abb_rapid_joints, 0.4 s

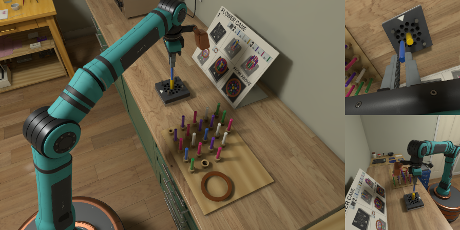R joints -37 14 66 0 99 37, 642 442 202, 0 0 -100, 0 100 0, 11. Camera 444 -363 861, 15 62 -77, 97 -24 0
MoveAbsJ [-37.2,14.5,66.0,0.1,99.2,37.2], vmax, fine, tool0;
g_MoveTo 10.7;

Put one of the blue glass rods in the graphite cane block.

MoveAbsJ [-37.3,13.5,72.2,0.1,94.1,37.3], vmax, fine, tool0;
g_MoveTo 0.0;
